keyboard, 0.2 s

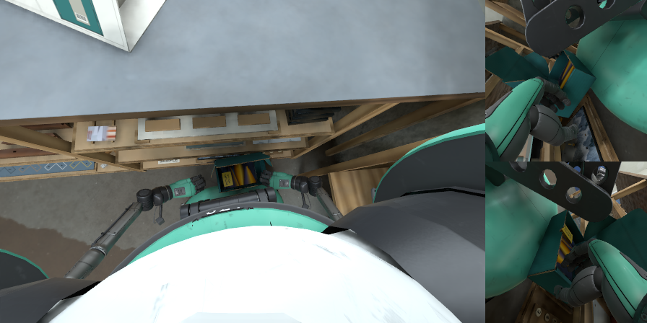R 174 775 67, -24 90 36, -97 -20 -14, 34, tips 15 23 125, 21 71 126, 4 72 126, -12 72 122, -27 74 109. L -166 771 38, 22 89 40, -97 25 -1, 36, tips 15 -21 124, 21 -72 125, 4 -73 125, -12 -73 122, -27 -75 109. Base. Head -12 62. Camera 1111, 6 98 19, 100 -6 0

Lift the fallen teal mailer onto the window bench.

R> a2 f14 w3
